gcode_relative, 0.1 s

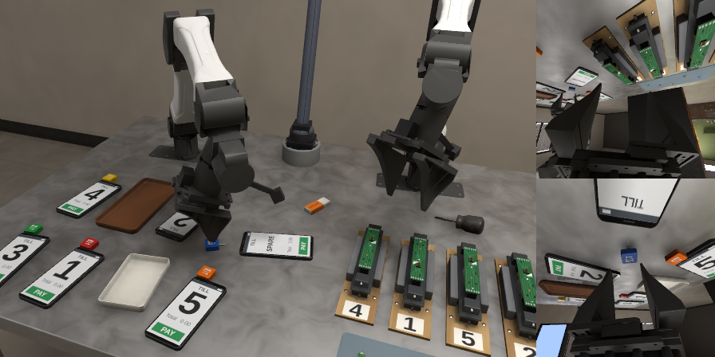R 397 -94 39, 15 -37 -92, 87 49 -5, 46. L 324 255 124, 49 -30 -82, 68 72 14, 75. Camera 1019 185 549, -83 -22 -51, -26 97 0

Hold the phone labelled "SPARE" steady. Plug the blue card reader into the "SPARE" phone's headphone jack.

T1 G91 G1 X-2.0 Y-4.2 Z2.6 A0.8 B2.8 C4.6 S46.2
T2 G91 G1 X7.0 Y-25.3 Z-2.4 A1.2 B2.3 C-5.5 S75.0
